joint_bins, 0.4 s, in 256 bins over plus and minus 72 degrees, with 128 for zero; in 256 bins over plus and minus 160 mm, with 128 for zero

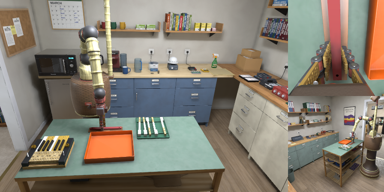R joints -18 24 47 90 1 20 -72, 501 152 35, -1 0 -100, 100 -1 -1, 23. Torso joints 399. Base. Camera 1715 334 853, -90 10 -42, 10 99 2

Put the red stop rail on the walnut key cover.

128 128 128 128 128 128 128 26 128 128 128 128
